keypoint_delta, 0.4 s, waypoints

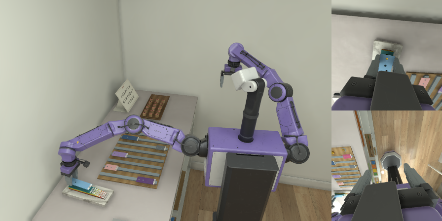R 386 729 1431, 0 100 0, 100 0 -9, 94. L -473 1073 1010, -7 100 2, 31 0 95, 39. Base. Camera 1998, 1 54 84, 100 -1 0

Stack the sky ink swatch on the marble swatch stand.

R500500500 L500509500499500494502500506 B500500500
